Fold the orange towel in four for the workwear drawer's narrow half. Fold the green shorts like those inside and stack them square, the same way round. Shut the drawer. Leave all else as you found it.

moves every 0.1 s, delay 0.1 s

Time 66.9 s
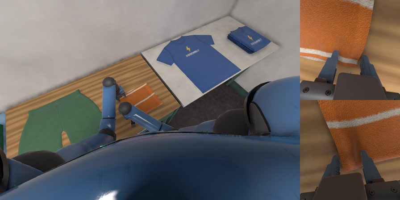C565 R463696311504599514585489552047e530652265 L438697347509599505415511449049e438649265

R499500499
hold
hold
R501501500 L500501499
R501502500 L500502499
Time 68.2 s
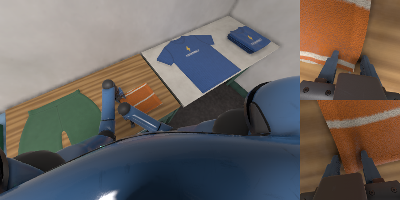C565 R463700310506599512585488552047e529652266 L437700346511599506415512448049e437650263

hold
hold
L500501499
R500501500 L500502500
L500503500
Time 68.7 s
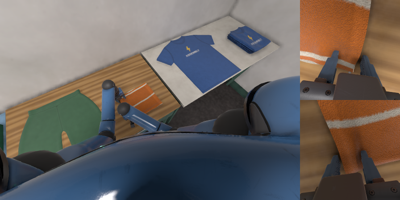C565 R463700310507599512585488552047e529652266 L437701346511599507415513448049e437650263

R500501500
R500501500 L500502500
R500502500
R500503501500500500497 L500503500500500500495
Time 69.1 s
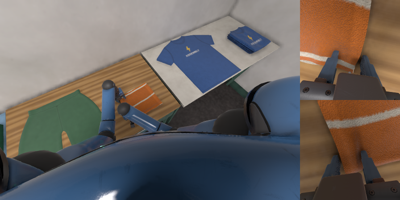C565 R463701310507599512585488552047e529652266 L437701346511599507415513448049e437650263

hold
R501503501
L500502500
R501503501500501500494 L501502500500500500494
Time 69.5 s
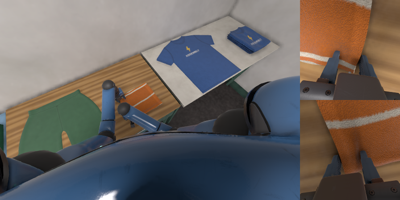C565 R463701311507599512585488552045e529652266 L437701347511599507415513448044e437650263

R502502501501501499500 L502502501500500499500
R503502502501500498495 L502502501500500499497
R503502502 L502503501500500499500
R502502502501500499496 L502503501501500498495
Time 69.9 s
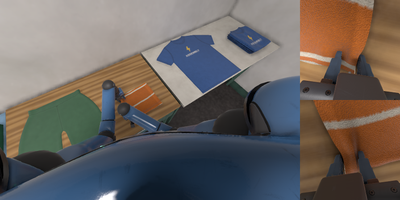C565 R463701311508599513585486551035e529652266 L438701347512599508415514449036e437650263

R503502502502500498500 L503503502501500498500
R503502502501500498496 L503503502501500498494
R503502502501500497500 L504503502501500498500
R503502502501500497495 L503502501501500497496
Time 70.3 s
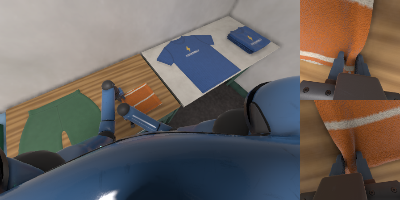C565 R464701311510598514584484551028e529652266 L438701347514599509416517449026e437650263

R503502502502500497500 L503502502502500497500
R503502502502500497496 L502502501502500497496
R504502502502500496500 L503503502502500497500
R503502502502500497495 L503502502501500497495
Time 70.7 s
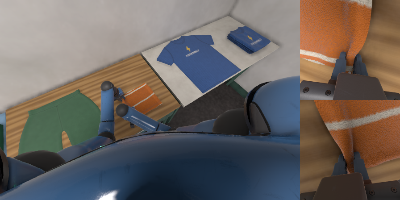C565 R465701312515597517584478550020e528652267 L439701348519598512417522449020e437650262

R503502502 L503502502
R503501502500500500496 L503502502500500500493
R503501502 L503502502
R503502502500500500493 L503501502500500500492
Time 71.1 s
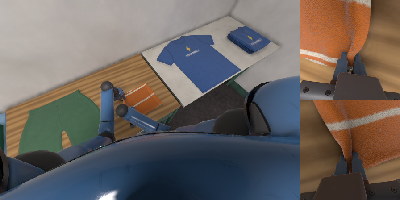C565 R466701312517597518583476550013e527651266 L440701348520597512417524449015e437650262

R503501501 L503502502
R502501501500500500495 L502502502500500500493
R501502501499500500495 L501502501500500500493
L501502501500500500493
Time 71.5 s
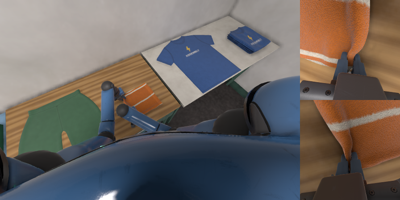C565 R467701313516597518583476550009e528652266 L441701349520597512417524450014e437650262

hold
R501503501
hold
R501502500
L500503501
hold
L500502501
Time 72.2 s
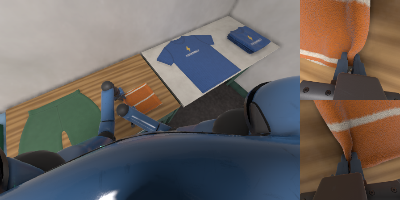C565 R467701313516597518583477550009e528652267 L441701349520597513417524450014e437650262

hold
R501503501
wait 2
R502500501501500500500 L501499502
R503496502501499501500 L503496503
R505491503502499503500 L505491504
R506487503503499504500 L506486505500500501500
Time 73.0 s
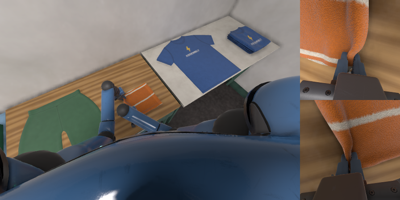C565 R467700313516597519583477550009e529652266 L442700349520597512417524449014e437650262

R508484504503499505500 L508483505499500501500
R509482505503499505500 L510482506499500501500
R510484506504499505500 L511483508499500501500
R511486508503499505500 L512486508499500502500
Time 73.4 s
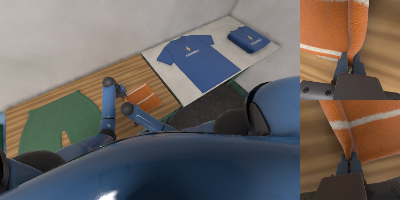C565 R470693315508597523584481551009e534653264 L445693351519598512417522449014e438649266

R512488509502499505500 L513487509499500503500
R513488509501500505500 L514488510499500503500
R514489509500500504500 L515489510499500503500
R516490510500500504500 L516489510500500503500
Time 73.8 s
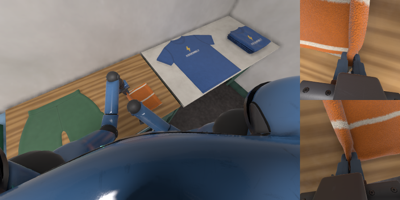C565 R476688318500596527585486551008e540653261 L451687355515598510416518449014e440647271

R516491511500500505500 L516490511500500504500
R516492511500500505500 L517493511499500504500
R517495511500500504500 L517495512499500503500
R517497511499500504500 L517497512499500503500
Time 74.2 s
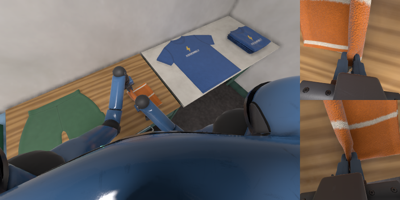C565 R483684323494596526585492552008e544654259 L458683360510599509415513449014e444644277

R517500511498500503500 L517500512499500503500
R517503511497500502500 L517502512500500503500
R516505511496500502500 L517505511500499503500
R516506511496500503500 L517507511
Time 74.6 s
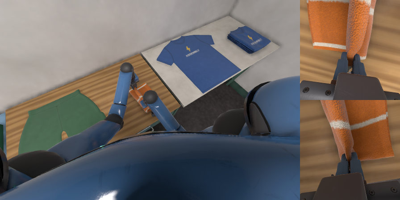C565 R490684328489597523585497552008e545654257 L465683365505600508415508449014e448640283

R516507511496500503500 L517507512499500502500
R516508511496500502500 L516507511499500503500
R515509511496500502500 L515509510500500503500
R514510510496500502500 L514510510500500502500
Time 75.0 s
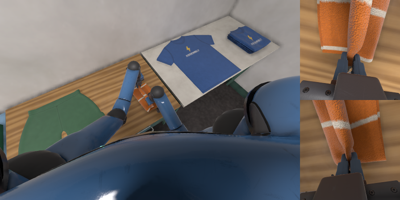C565 R497687333485597517585504552008e545654257 L473687370501600506415504448014e453636289

R513510509496500502500 L512510509500500502500
R511510507496500502500 L510510507500500502500
R507508505497500501500 L506508504
R504505503498500501500 L504505503500500501500
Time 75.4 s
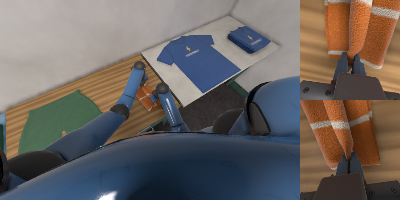C565 R503691337482598511585510552008e544654259 L478691374498600506415501448014e457631294

R502502501
R501501500
hold
hold
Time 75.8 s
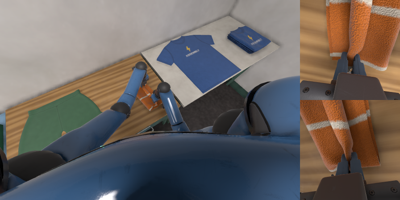C565 R504693338481598509585512551008e544654260 L479693375497600506415500448014e458630295

R500500500499500500500 L501501500
R501501501
R503502501498500501500 L502502501500500501500
R503502501498500502500 L503503502
R504503502497500503500 L504504503500501501500
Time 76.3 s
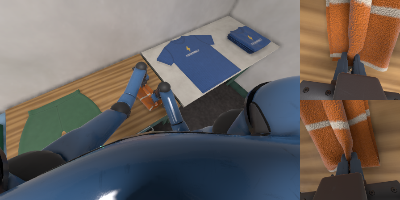C565 R505693338481598507585513551008e544653261 L480693375496600506415500448014e458629295

R505504502497499503500 L504505503499501501500
R504504502497499502500 L504505502499500501500
R503503501497500502500 L503503502500500501500
R503502501 L502502501500500501500
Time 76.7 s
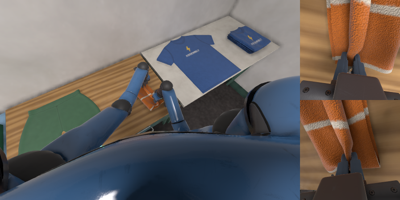C565 R506695339477597503584518551008e543653262 L481696376495600505414498448014e460627298

L502502500
R501501500499500500500 L501501500
hold
hold
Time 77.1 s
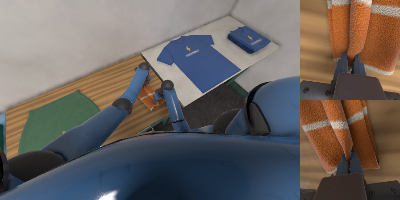C565 R507696339475597501584521551008e543653263 L482696376494600505414497448014e460625299

hold
R501500500501500500510 L501499501500500500506
R502500501501500500524 L502499501500500500522
R504499501501500499500 L503498502500500499500
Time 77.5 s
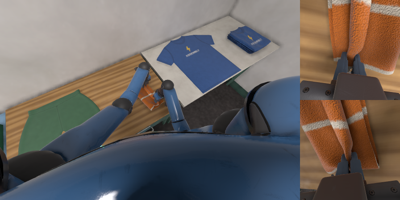C565 R507696339475597501584520551010e543653263 L482696376494600505414497448014e461625299

R504498502501500499521 L503497503500500499527
R503497501501500499500 L502496502501500499500
R502495501502500499506 L502496501501500499532
R501494501502500499500 L502495500501500499500
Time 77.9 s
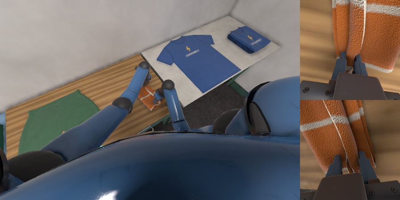C565 R509695340477597503584518551043e543653263 L483695377495600505414499448025e461625299

R501494501502500499506 L502493500502500499518
R501493500502500499500 L501494500502500499500
R501493500502500499504 L501493500501500498504
R501493500 L501493500
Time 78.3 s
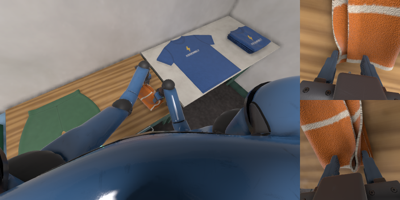C565 R509692340478597506584515552054e544653262 L484692378497600508414501448054e460626298

R501493500501501500500 L500494500501500499500
R500494500501501500500 L500495500
R500497500501500499500 L500497499
R500498500
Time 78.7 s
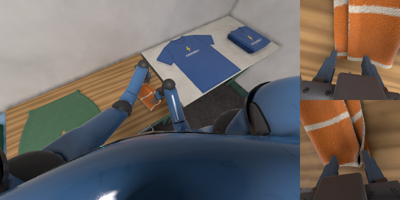C565 R510689340479597508585514551054e544653262 L484690378498600509414503448054e460627297

R500499500500500500503 L500499500
hold
hold
hold
hold
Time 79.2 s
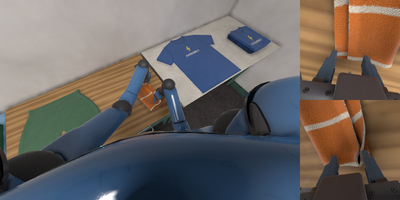C565 R510689340479598508585514551054e544653262 L484690377498600509414503448054e460627297

hold
hold
R501499500 L499498498501498500503
R502498500501500500510 L498495496502495500507
R503496501501500499500 L496492492503492499500
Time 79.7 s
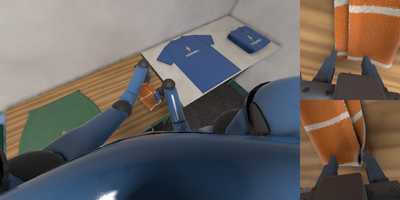C565 R510689340479598508585514551057e544653262 L484689377498600509415503447054e460628296

R504494501501500499519 L494489489503489499512
R505494502502500499500 L491487486503487500500
R506494502502500498512 L489486484504485500504
R507494502502499498500 L488488482504485499500
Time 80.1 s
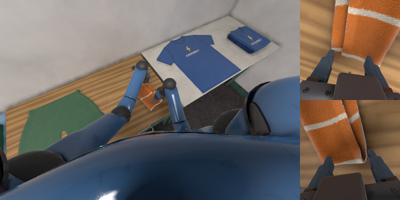C565 R512687341480598510585512552076e544653262 L482685373497599513424507435066e457634290

R507493502503498499500 L487490481504485499500
R507494502504495499500 L486492480504485498500
R508494502505493498496 L485492478503486497500
R508494502505492498500 L483493477502487497500
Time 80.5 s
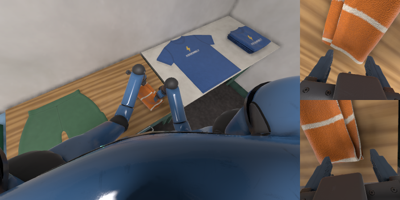C565 R515684342482597514583507555084e544653261 L476680365496598519442513420070e454641280

R509495502506491498495 L482493477503487498500
R509494503506491498500 L481494476503487498500
R509494503506491499500 L480494474502486497500
R510494502506491499500 L479494473502486497500
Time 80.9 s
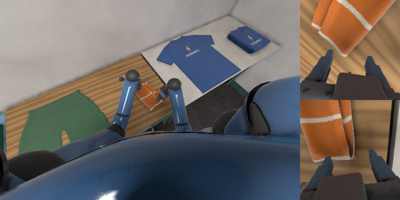C565 R519682343483597520575500566079e545654259 L468677354496597523460519411070e449647269

R511495502506491498496 L477494472503487497500
R511495502506491498500 L476495471503487497500
R511495502506491498500 L475496470503486498500
R512495502506491498500 L474496469502486498500
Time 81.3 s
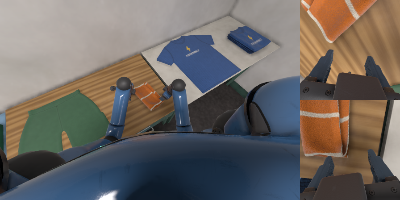C565 R523680344482595526565492576075e545654256 L458674342496596526480525405070e444651256

R512495502506491499497 L473496468502487497500
R513495502506491499500 L472497467503487497500
R513495502505491498500 L471498466503487497500
R512495501505492498500 L472498468502488498500
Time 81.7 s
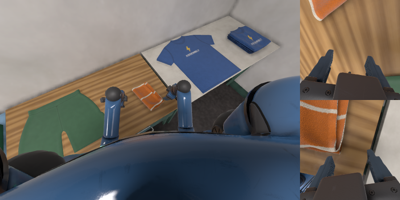C565 R529678345480593532553483583072e545653253 L446673328494595530501530405070e440653240

R511496501505493499500 L475499471502489498500
R508498501503495499500 L481499478502492499500
R505499501502497499497 L488500486501495500500
R503499501501499499497 L494500494500497500500
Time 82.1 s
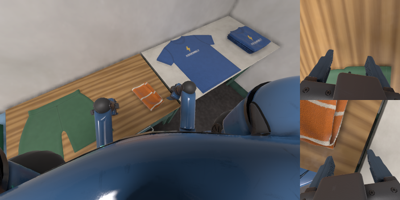C565 R533676346478591535544477587072e545653251 L435672316493594532517533407070e439653226

L498500499
R500500500500500500497
L500500500
hold
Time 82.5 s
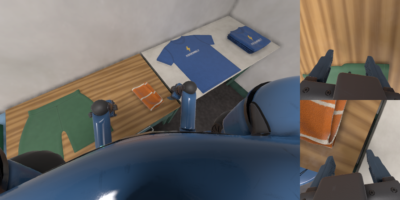C565 R534676346478591536543476587069e545653251 L433672314492594532520533408070e439653224

hold
B498500501
B492499503
B483498507
B474496511
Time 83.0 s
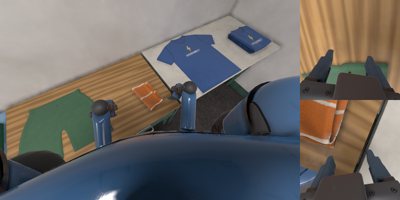C565 R534676345478591536543476587069e545653250 L434672313492595531520532408070e440653224

B465495515
B457494518
B451493521
B446492524
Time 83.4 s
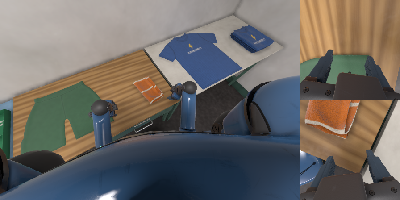C565 R534676346478591536543476587069e544653253 L433672314492595532520533408070e439653227

B441491526
B436491527
B434490528
B433490529
